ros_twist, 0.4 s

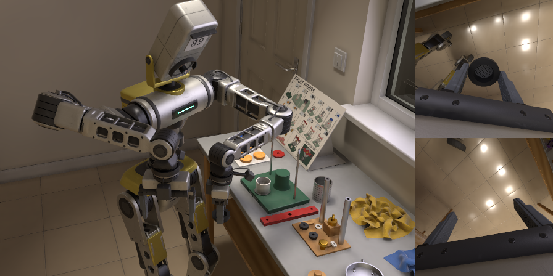R 371 -334 321, 0 1 -100, 81 58 0, 110. L 347 -95 173, 0 0 -100, 57 -82 0, 57. Base. Camera 1089 -982 1074, -59 65 -48, 75 67 -1

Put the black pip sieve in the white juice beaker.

right_twist: {linear: {x: 0.001, y: 0.003, z: 0.000}, angular: {x: 0.00, y: 0.00, z: 0.00}}
right_gripper: {position: 0.110}
left_twist: {linear: {x: 0.001, y: 0.002, z: 0.000}, angular: {x: 0.00, y: 0.00, z: 0.00}}
left_gripper: {position: 0.049}
cmd_vel: {linear: {x: 0.000, y: 0.000}, angular: {z: 0.566}}
